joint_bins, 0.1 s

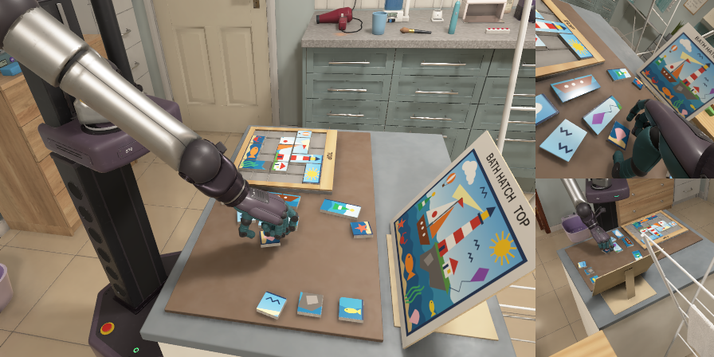R joints 49 54 46 106 -16 11 -47, 546 -18 26, 0 0 -100, 79 62 0, 38, tips 15 11 113, 16 83 114, 6 44 74, -10 40 66, -22 39 60. Torso joints 718. Camera 883 -477 579, -48 66 -58, 83 55 -5

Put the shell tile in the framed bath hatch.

127 130 126 128 127 126 127 94 128 130 126 128 126 126 128 128 128 128 128 128 128 128 128 128
